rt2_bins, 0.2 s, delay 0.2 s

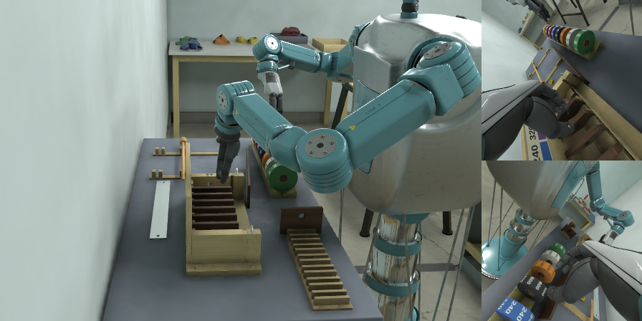R 294 -343 174, 0 0 -100, -2 100 0, 40, tips 15 19 124, 24 74 125, 6 74 125. L 464 25 129, 18 16 -97, -2 99 16, 24, tips 15 -27 125, 24 -66 126, 7 -66 125. Base. Camera 531 1236 601, -8 -94 -34, -100 8 3

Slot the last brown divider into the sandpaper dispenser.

0 128 128 128 128 128 128 148 128 128 128 128 128 128 128 128 128 93 143 128 119 130 128 191 128 128 128 128 128 128 128 128 128 128 128 128
